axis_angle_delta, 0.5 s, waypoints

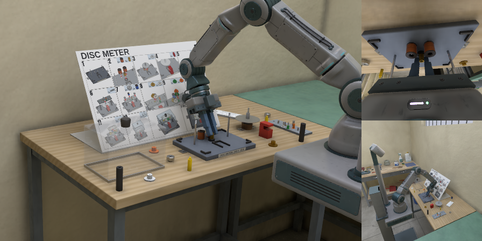R 489 155 46, -53 0 -85, 0 -100 0, 13. Base. Camera -737 1322 631, 73 -61 -31, -63 -78 5

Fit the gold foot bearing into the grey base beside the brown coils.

position: 0.0 0.0 -1.4; rotation: -0.42 -0.84 -0.33 0.1; gripper: 0.3
